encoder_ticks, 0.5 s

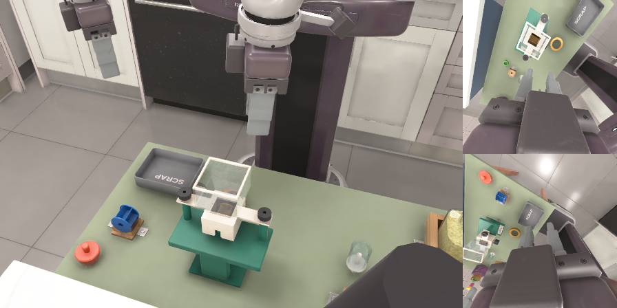R joints 15 4 38 107 3 33 32, 360 -264 252, -1 3 -100, -76 -65 -1, 30. L joints -19 32 6 97 5 45 -55, 461 32 286, -1 -6 -100, -95 -32 3, 30. Torso joints 678. Base. Camera 902 146 647, -69 -24 -69, -32 95 -1
2220,2091,2475,3267,2083,2420,2410,30,1826,2410,2115,3148,2106,2559,1417,30,678,0,0,2048

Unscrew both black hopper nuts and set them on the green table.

2043,2239,2420,3122,2136,2466,3008,30,1907,2495,2160,3088,2153,2486,638,30,678,0,0,2048
